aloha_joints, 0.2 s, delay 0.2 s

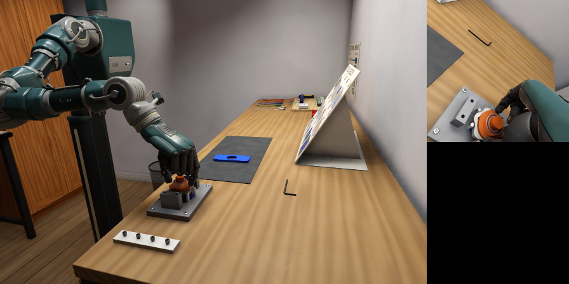R joints 17 59 -16 93 55 -60 11, 548 -395 59, -3 1 -100, 100 3 -3, 24, tips 15 20 125, 15 75 126, 7 43 71, -10 40 62, -22 40 56. Torso joints 711. Base. Camera 832 -896 318, -35 89 -30, 94 35 -6
[0.290, 1.026, -0.272, 1.624, 0.952, -1.042, 0.186, 0.25, 0.015, 0.020, 0.125, 0.015, 0.075, 0.126, 0.007, 0.043, 0.071, -0.010, 0.040, 0.062, -0.022, 0.040, 0.056, 0.711, 0.000, 0.000, 0.000]

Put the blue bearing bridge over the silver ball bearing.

[0.312, 1.049, -0.260, 1.653, 0.973, -1.085, 0.198, 0.24, 0.015, 0.019, 0.125, 0.015, 0.074, 0.126, 0.007, 0.043, 0.074, -0.010, 0.040, 0.065, -0.021, 0.039, 0.059, 0.711, 0.000, 0.000, 0.000]
